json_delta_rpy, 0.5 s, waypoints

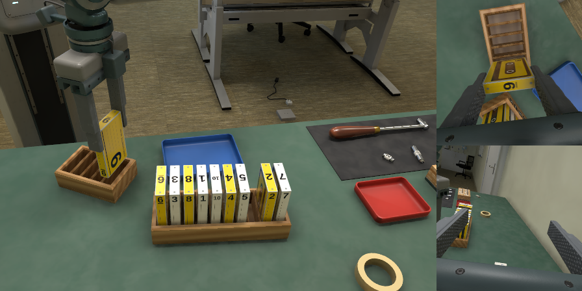R 540 -424 1097, 79 61 -7, 61 -78 13, 128. L 546 -112 923, 0 0 -100, -42 91 0, 69. Camera 1038 -361 1327, -52 58 -63, 72 69 5

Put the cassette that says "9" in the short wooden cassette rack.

{"right": {"position": {"x": 0.1, "y": 0.1, "z": 0.0}, "rotation": {"roll": -0.1, "pitch": -0.1, "yaw": 0.0}}, "left": {"position": {"x": -0.2, "y": 0.8, "z": -21.1}, "grip": 0.46}}
